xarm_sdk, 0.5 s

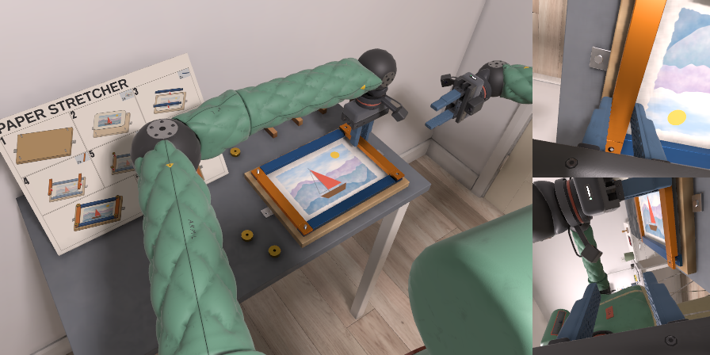R 591 -476 939, -11 99 -9, 1 -9 -100, 50. L 680 -345 843, 0 1 -100, -11 99 1, 23. Base. Camera 70 242 1640, 57 -30 -76, -46 -89 1
right.set_servo_cartesian([590.6, -475.9, 939.0, -95.2, 0.1, 6.2])
right.set_gripper_position(386)
left.set_servo_cartesian([680.0, -345.2, 842.5, 179.5, -0.2, -173.9])
left.set_gripper_position(178)
base.move(0.0, 0.0, 0.0)

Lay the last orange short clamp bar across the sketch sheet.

right.set_servo_cartesian([590.6, -475.8, 938.9, -95.1, 0.1, 6.2])
left.set_servo_cartesian([681.0, -346.3, 834.2, 179.7, -0.2, -173.9])
left.set_gripper_position(1)
